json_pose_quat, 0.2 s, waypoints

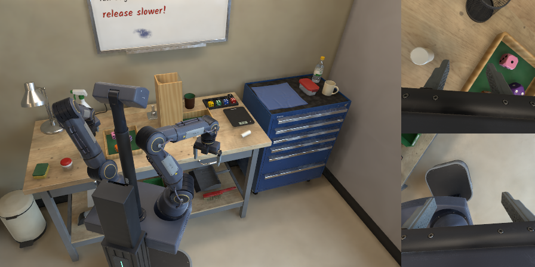R 249 -270 394, 0 0 -100, -15 -99 0, 110. L 371 462 293, 32 25 -92, 88 -45 18, 61. Base. Camera -795 -494 1435, 75 19 -63, 26 -96 3
{"right": {"position": [0.249, -0.270, 0.394], "rotation": [0.000, -0.997, 0.073, 0.000], "gripper": 0.110}, "left": {"position": [0.371, 0.462, 0.293], "rotation": [0.019, -0.825, -0.526, -0.205], "gripper": 0.061}, "base": [0.000, 0.000, 0.000]}

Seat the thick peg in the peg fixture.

{"left": {"position": [0.322, 0.482, 0.270], "rotation": [0.114, -0.781, -0.582, -0.196], "gripper": 0.064}}
